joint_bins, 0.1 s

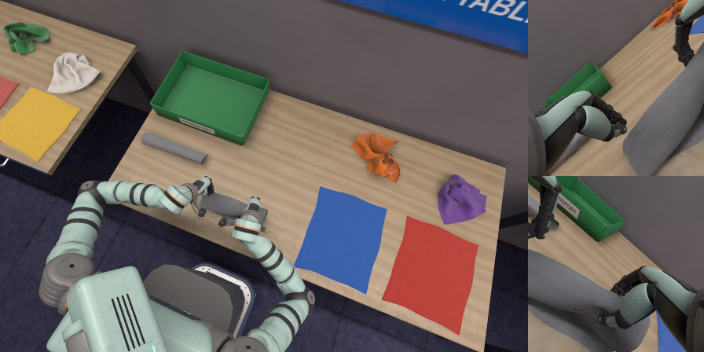R joints 39 26 -36 123 59 -122 101, 454 -71 102, 0 14 -99, 100 0 0, 31, tips 13 13 105, 18 55 105, 3 58 106. L joints 52 44 -51 125 65 -109 113, 456 90 108, 0 -14 -99, -100 0 0, 0, tips 12 -35 104, 18 -43 106, 3 -42 105. Torso joints 244. Base. Camera 247 -209 1122, 31 13 -94, 39 -92 0

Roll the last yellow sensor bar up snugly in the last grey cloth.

126 129 126 126 123 135 125 51 128 128 128 128 128 128 128 128 128 128 128 128 129 128 128 128 139 128 136 128 128 120 127 128 118 128 128 128 128 128
